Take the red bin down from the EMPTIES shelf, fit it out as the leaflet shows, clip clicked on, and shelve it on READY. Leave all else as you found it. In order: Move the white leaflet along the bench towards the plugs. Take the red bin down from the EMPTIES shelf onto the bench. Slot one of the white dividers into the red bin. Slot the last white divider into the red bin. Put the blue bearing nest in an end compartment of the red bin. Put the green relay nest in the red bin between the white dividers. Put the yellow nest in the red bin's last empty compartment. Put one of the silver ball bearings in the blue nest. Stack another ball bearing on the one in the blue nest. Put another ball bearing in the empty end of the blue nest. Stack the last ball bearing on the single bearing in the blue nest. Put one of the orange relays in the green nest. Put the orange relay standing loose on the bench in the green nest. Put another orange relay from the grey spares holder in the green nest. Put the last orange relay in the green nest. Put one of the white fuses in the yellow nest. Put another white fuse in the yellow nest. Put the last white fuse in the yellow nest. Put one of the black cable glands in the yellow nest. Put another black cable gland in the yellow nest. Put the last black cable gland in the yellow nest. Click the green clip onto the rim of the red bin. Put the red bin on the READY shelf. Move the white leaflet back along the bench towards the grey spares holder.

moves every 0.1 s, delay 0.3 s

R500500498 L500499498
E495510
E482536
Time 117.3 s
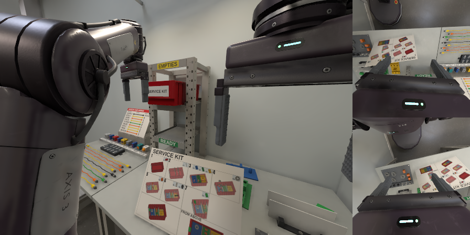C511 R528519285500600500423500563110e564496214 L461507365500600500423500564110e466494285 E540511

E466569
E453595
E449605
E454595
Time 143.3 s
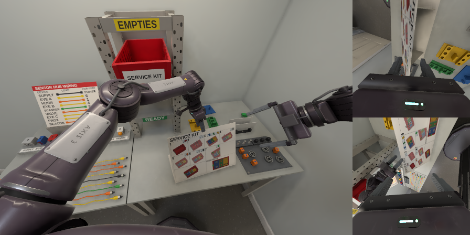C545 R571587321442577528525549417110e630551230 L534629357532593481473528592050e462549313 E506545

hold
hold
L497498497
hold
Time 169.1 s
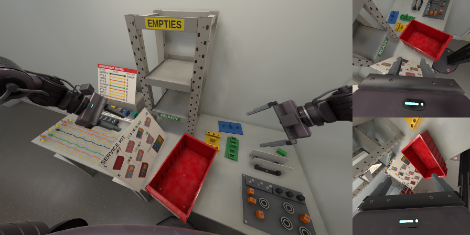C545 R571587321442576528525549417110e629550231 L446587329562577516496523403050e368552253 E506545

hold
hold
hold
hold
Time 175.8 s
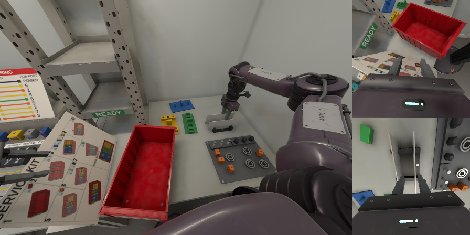C545 R577636387500600500518500402036e594548318 L404587289546577545546523414050e377552184 E476545

R499517499500500500465
R500511499
R500506498
R500502498
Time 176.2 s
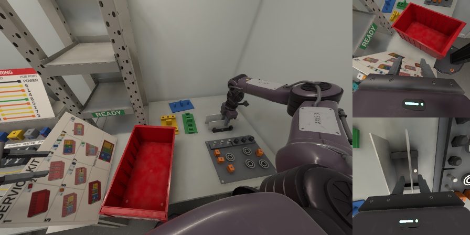C545 R579649385500600500517500401036e594552317 L404587289546577545546523414050e376552184 E476545

L500499498
R500499499
hold
hold
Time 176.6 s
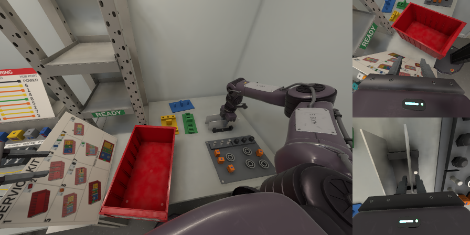C545 R579652385500600500517500401015e594554318 L404587289546577545546523414050e376552184 E476545

hold
R500490499
R500480499
R500471498
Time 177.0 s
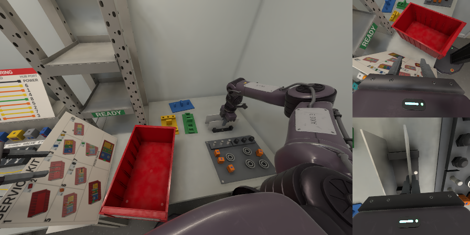C545 R579652385500600500517500401003e594554318 L404587289546577545546523414050e376552184 E476545

R499464498e501486498
R495456495500501500500
R487453490500502499500
R474459480500502499500e505486494
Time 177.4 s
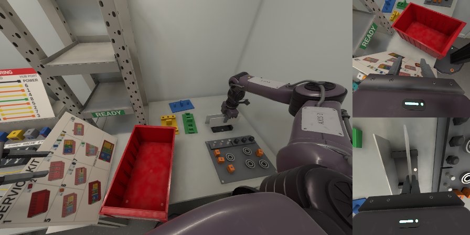C545 R579643385500600500517500401003e596551316 L404587289546577545546523414050e376552184 E476545

R462469471499502500500e504482493
R456477467499503500500e501482495
R454481465500503500500e498484498
R453484465500503500500e494483501
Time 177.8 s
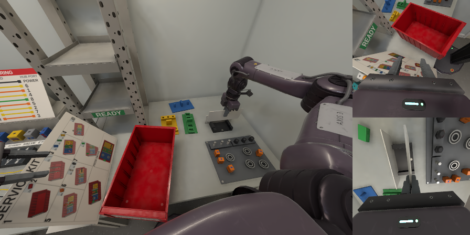C545 R570625379501600501514501401003e599545313 L404587289546577545546523414050e376552184 E476545

R453486464499503501500e491485504
R452488464499502501500e488488507
R452489464499502501500e483484509
R452490464499503500500e479480510
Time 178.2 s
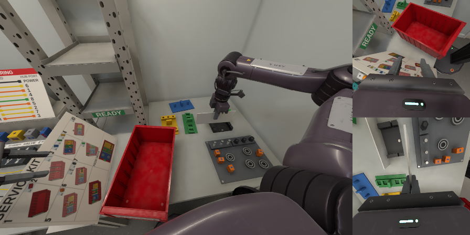C545 R550617364501600501510501400003e600538311 L404587289546577545546523414050e377552184 E476545

R451491464e475481512
R451492464500502501500e470478511
R451493464500503501500e466476510
R452493463499503501500e462481511
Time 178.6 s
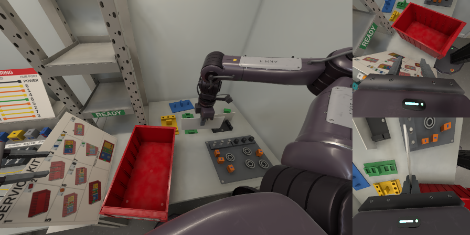C545 R529612349501600501506501400003e593531314 L404588289546577545546523414050e377552184 E476545

R451494463499502501500e459486512
R451496464499502501500e456489511
R451497464499502501500e453492510
R451497464499503501500e450493507
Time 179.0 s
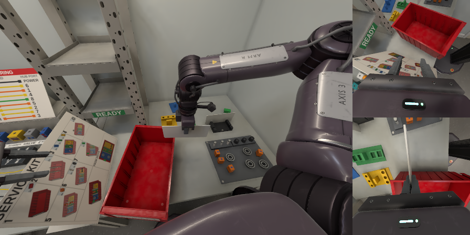C545 R508609333501600501502501400003e580521318 L404588289546577545546523414050e377552184 E476545

R452499463500503501500e448495505
R452502463500502501500e446499502
R454505465500503501500e447502499
R463512471499503501500e454507498
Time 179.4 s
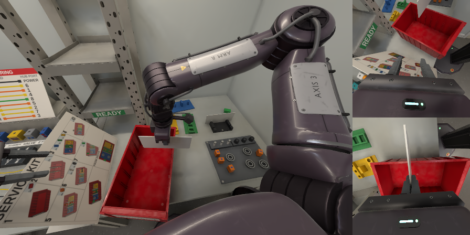C545 R486608318501600500498500400003e559516322 L404588289546577545546523414050e377552184 E476545

R473517479499502501500
R487515489500501501500
R498511496
R502506500
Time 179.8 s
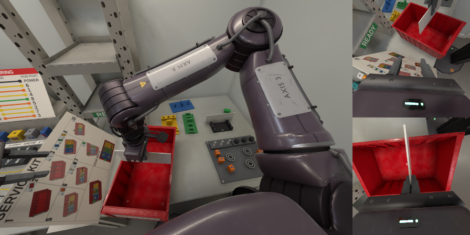C545 R468612304501600500494500400003e537517322 L404588289546577545546523414050e378552185 E476545

R502503500
hold
hold
hold
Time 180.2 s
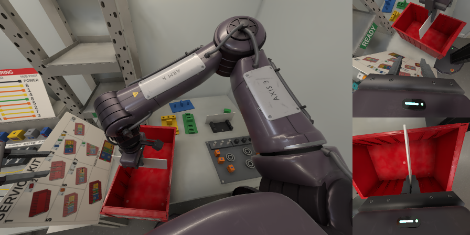C545 R465616302500600500493500400003e532520322 L404588289546577545546523414050e377552185 E476545

hold
hold
hold
R502499500
R503499501
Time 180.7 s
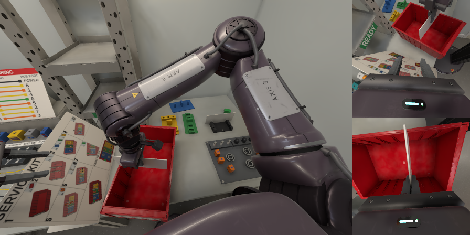C545 R465617302500600500493500400003e532520323 L404588289546577545546523414050e377552185 E476545

hold
hold
R502500499
hold
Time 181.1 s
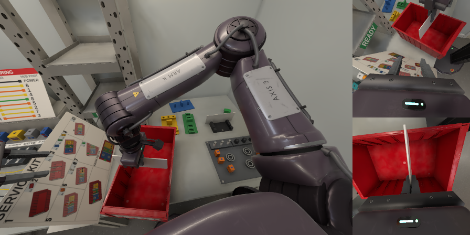C545 R466617303500600500493500400003e532520323 L404588289546577545546523414050e377552185 E476545

R502503499
R503512498
R503520498
R503522498
R503522499500499500500
R502521499e493510502
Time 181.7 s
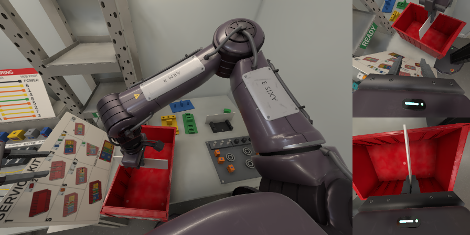C545 R466619302500600500493500400003e531522323 L404588289546577545546523414050e377552185 E476545

R502519499e493509501
R502517499e493509501
R502515499
R501514499
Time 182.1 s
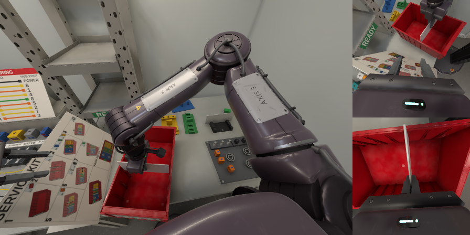C545 R467629302501600500494500400003e529527325 L404588289546577545546523414050e377552184 E476545

R501512499
R501509498
R500506498
R500505498
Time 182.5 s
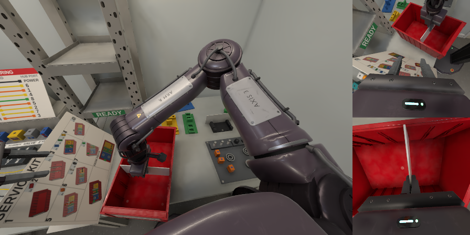C545 R467637302501600500494500400003e526531325 L404588289546577545546523414050e377552185 E476545

R501505498
R502505500
R502504501
R502503502
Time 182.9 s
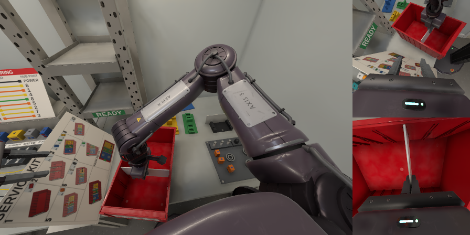C545 R466640301501600500494500400003e525533326 L404588289546577545546523414050e377552184 E476545

R502503502
R501504501
R501504500
R501504499
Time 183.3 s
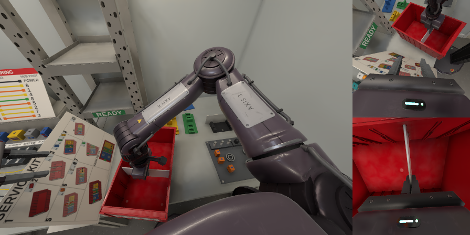C545 R467642302501600500494500400003e525535326 L404588289546577545546523414050e377552185 E476545

R501503498
hold
R502500499
hold
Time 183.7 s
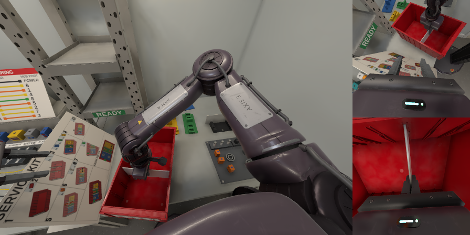C545 R467645302501600500494500400003e525536326 L404588289546577545546523414050e377552185 E476545

hold
R501507499
R501515499
R502516499
R502514499e494507499
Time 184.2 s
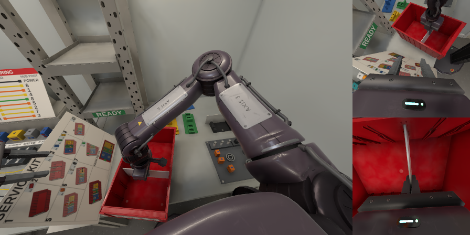C545 R467645302501600500494500400003e524536326 L404588289546577545546523414050e377552184 E476545

R502510499
R502505499
hold
hold
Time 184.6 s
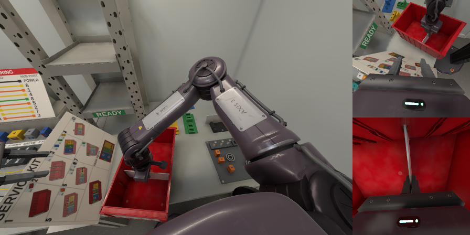C545 R467652302500600500494500400003e522540326 L404588289546577545546523414050e377552184 E476545

hold
R502500499500500500522
hold
hold
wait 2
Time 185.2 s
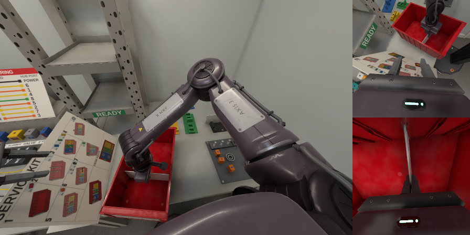C545 R467653302500600500494500400003e522541326 L404588289546577545546523414050e377552185 E476545

hold
R501496500
R501477500
R501457500
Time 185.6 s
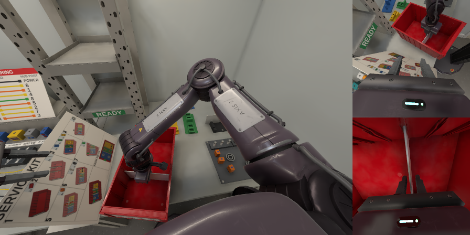C545 R467653302500600500494500400025e522541326 L404587289546577545546523414050e377552185 E476545

R504448503e515468496
R510450507500499500500e521468496
R522459519500498500500
R535471531500497499511
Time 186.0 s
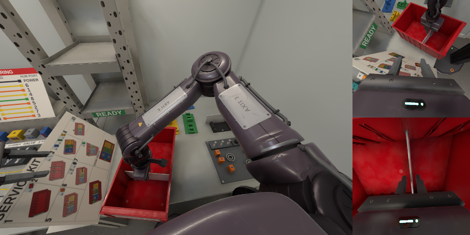C545 R467643302500600500494500400025e525535326 L404588289546577545546523414050e377552184 E476545

R543482539499497499500
R545490541499497500500e550494499
R545495540500497500500e546496496
R545497539501497500500e542500495
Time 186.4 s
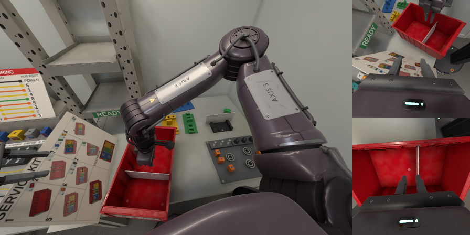C545 R476625310500600501497501400025e541524326 L404588289546576545546523414050e377552185 E476545

R545500539500497500500e539503494
R546501540500498499500
R546502541500498499500e534514495
R545503541501497500500e531517495
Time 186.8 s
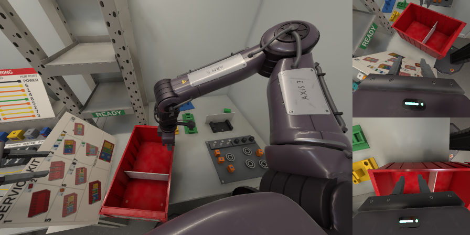C545 R495623328500600500501500400036e563522325 L404587289546577545546523414050e377552184 E476545

R546505540501497500500e526512493
R546505540500498500500e518508494
R544505539500498500500e514513497
R544505539501497499500e511514499
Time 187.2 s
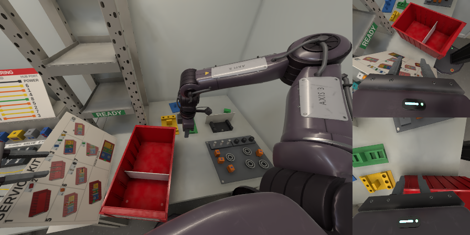C545 R514624347500600500505500400036e579527322 L404588289546577545546523414050e377552184 E476545

R545506540501497499500
R544507540501497500500e502513503
R544507540500497500500
R544507539500497500500
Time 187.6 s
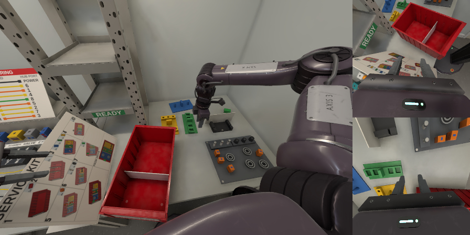C545 R534626365500600499509499400036e587533319 L404588289546577545546523414050e377552184 E476545

R543507540501497500500e486512511
R542508539501497499500e480515514
R537507534501498499500e475517516
R530506528501498500500
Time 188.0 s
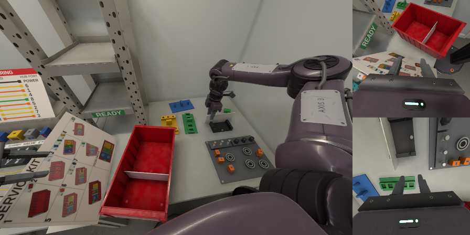C545 R554630383500600499514499401036e586537321 L404588289546577545546523414050e377552184 E476545

R521504519501498500500
R513501512501498500500
R506500506
R503500501
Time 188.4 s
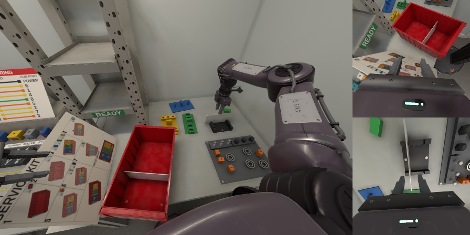C545 R570633398500600499517499401036e577544326 L404588289546577545546523414050e377552184 E476545

hold
hold
hold
hold
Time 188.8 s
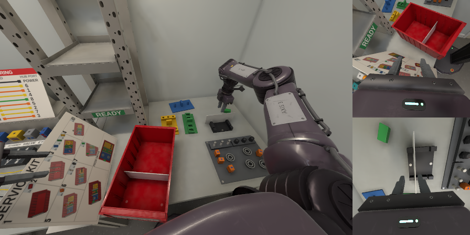C545 R574634402500600500519500402036e572547329 L404587289546577545546523414050e377552184 E476545

hold
R499499498
R498499497
hold
R499499497
hold
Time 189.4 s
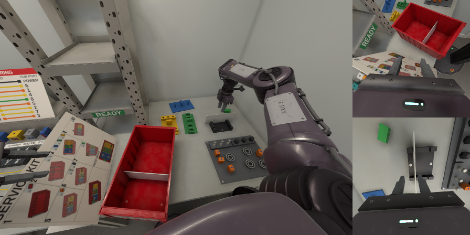C545 R574634402500600500519500402036e572547329 L404587289546577545546523414050e377552184 E476545

hold
R505514493500501500500
R509528489500502499500
R508530491
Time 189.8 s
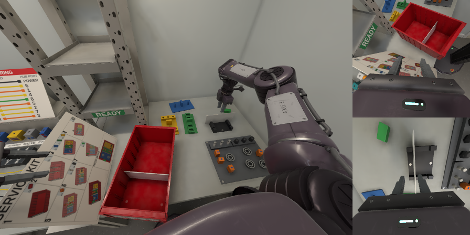C545 R574634402500600500519500402036e573546328 L404587289546577545546523414050e377552184 E476545

R504525496e497519503
R501521498e493519503
R500518498500500500465e492517503
R500512498e493512502
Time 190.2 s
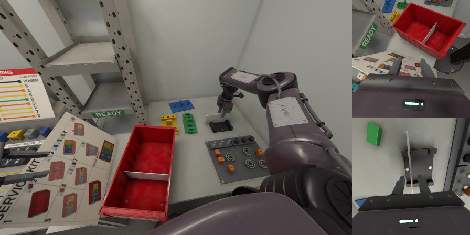C545 R576645400501600500517499401036e576550328 L404587289546577545546523414050e376552184 E476545

R500506498e494507501
R500501498e495504501
hold
hold
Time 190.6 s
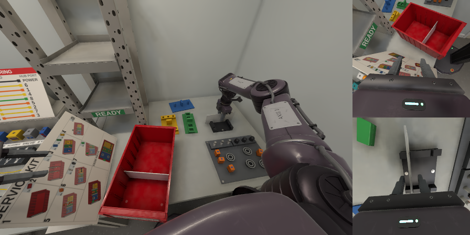C545 R577652399501600499517499401036e574556328 L404587289546577545546523414050e377552184 E476545

hold
R499499498
hold
hold
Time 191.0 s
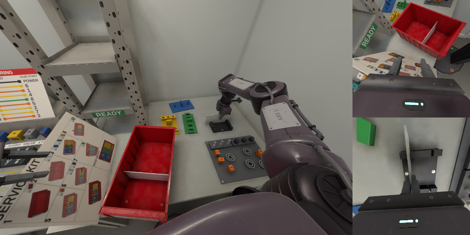C545 R577653399501600500517500401003e574558328 L404588289546577545546523414050e377552184 E476545

hold
R500490498
R500479498
R500469497
R499462496
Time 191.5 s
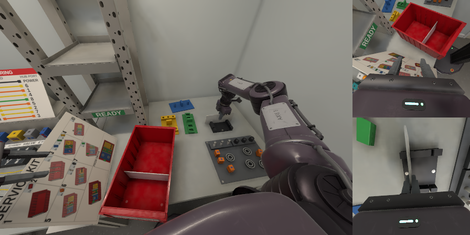C545 R577653399501600500517499401003e574558328 L404588289546577545546523414050e377552184 E476545

R493456493500501500500
R485454488500502500500
R471462478500503500500
R458471470500503500500e515480489
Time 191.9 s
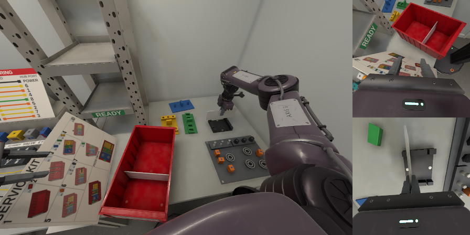C545 R576640399501600500517500402003e578551327 L404587289546577545546523414050e377552184 E476545

R453478467499503500500e509483491
R451482466499503501500e502484495
R450485465499503501500e498484497
R450486465499502500500e493483499
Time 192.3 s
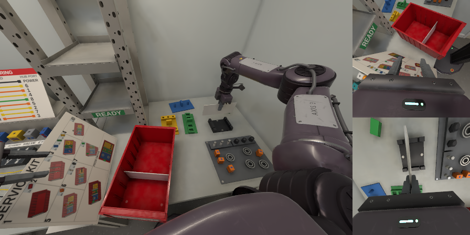C545 R564624391501600501514501401003e586541321 L404587289546577545546523414050e376552184 E476545

R451487465500502500500e488484502
R450488465500503500500e484483503
R450489465499503501500e481485505
R450490465499503501500e475483506
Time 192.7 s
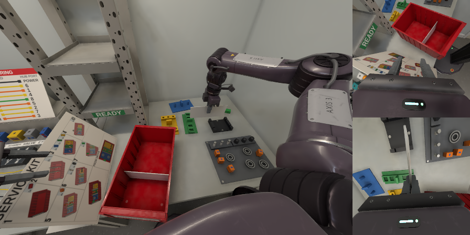C545 R543617376501600500510500400003e587534319 L404587289546577545546523414050e377552184 E476545

R450491465e472483506
R450492465500502500500e469486507
R450493465500503501500e465484505
R450494465499503501500e462485504
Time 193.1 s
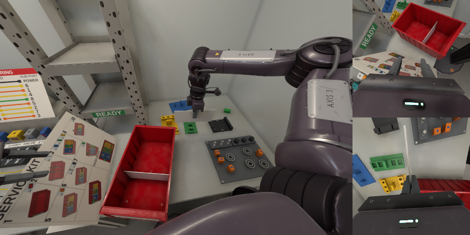C545 R520612361501600500505500400003e580527321 L404587289546577545546523414050e377552184 E476545

R451495465499503501500e460492505
R451497465500503500500e459497505
R451499466500503501500e456500504
R452503466500503501500e455501502
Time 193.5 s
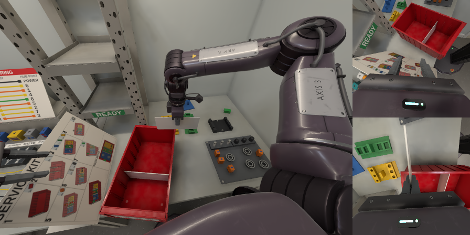C545 R498609346501600500501500400003e566520322 L404588289546577545546523414050e377552184 E476545

R461510472500502501500e460505501
R472516479500502501500
R486515488
R498511497
